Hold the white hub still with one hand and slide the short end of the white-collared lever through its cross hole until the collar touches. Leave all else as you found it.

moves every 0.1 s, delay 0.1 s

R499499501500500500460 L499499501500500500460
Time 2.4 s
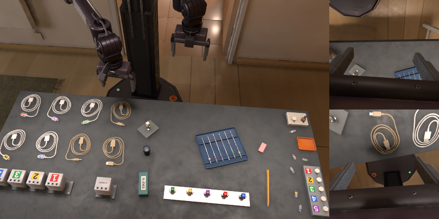C555 R455715432500600500402500520110e410659511 L524695454500600500598500480110e526645542

R501500499499498500460 L499499501500513500460
R504502496497495499460 L499500501500533500460
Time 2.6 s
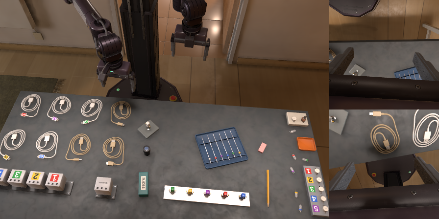C555 R456715432500600500402500519110e410659511 L524695454500600500596500473106e525645542

R506504494496493498500 L499500501500545500460
R507505492495492498460 L500499501500548500460
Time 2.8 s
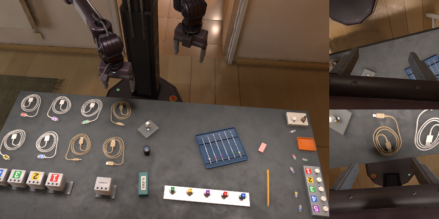C555 R457716431501600497401502513081e411659511 L524695454500600501581500442077e522645543

R508505491494491499460 L500499501499549500460
R509505492494491499463 L499499501499549500460
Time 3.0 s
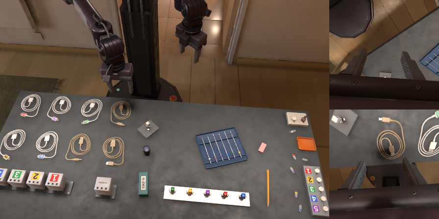C555 R459718428502600493400503507053e410659510 L524695454500600500555500416049e517645543

R509505492495491498500 L499499502500548500467e490500501
R509505492495490498500 L499499502500549500500e498500500
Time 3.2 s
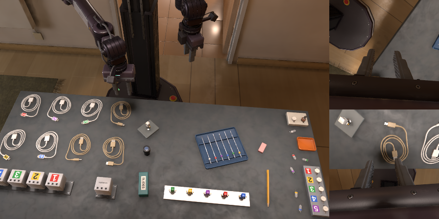C555 R461719427503599490400504501031e410659509 L524695454500600500530500405027e516645543

R509504491494491498500 L500499501500549500500e500500500
R509505492494491498500 L500500501500549500500e500500500
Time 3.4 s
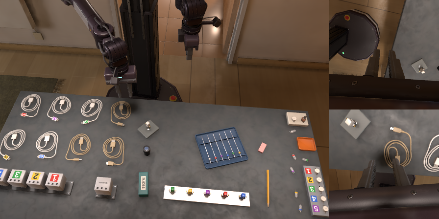C555 R463720424506599485400505492030e410659508 L524695454500600500484500401016e515645543

R508505492495491498500 L502505492498539498500
R508505492495491498500 L505513477496523497500
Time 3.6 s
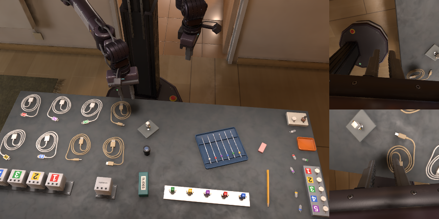C555 R465721423508598483401506486030e410659507 L524695453500600500459500409016e515645543

R509504491494491498500 L508520466495514496500
R509505491494490499500 L510523461493512495500
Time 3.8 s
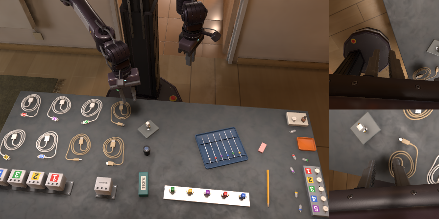C555 R467722421511597480402506480030e410658506 L525699447502600497446498416016e515647540

R509505491495490499500 L511524459493512495500
R509504492495491498500 L510524459493512495500
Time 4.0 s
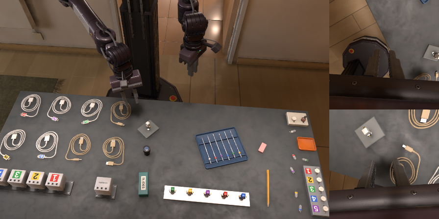C555 R469724418513596476405506470030e410658504 L528706436506599490436496423016e517652531

R509504492494491498500 L510523460492512494500
R509505493494491498500 L510523460492513494500
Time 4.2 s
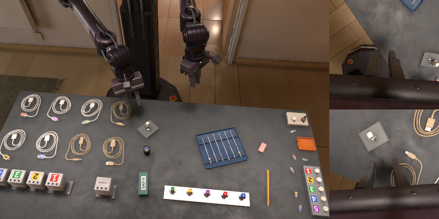C555 R472725416517595473407506463030e410658503 L531711426509598484429495429016e520654525

R509504493495491498500 L509523459492513495500e506510472
R509504492495491498500 L509523459492513495500e505509471
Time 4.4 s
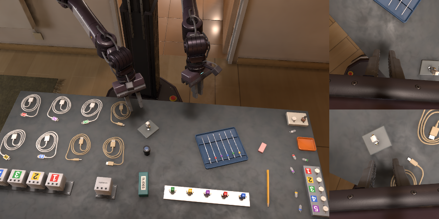C555 R473726415519594471409505458030e409658502 L532715419511597480424495435016e521655523

R509504492495491498500 L509523459493513495500e514506471
R509504492494491498500 L509523459493513495500
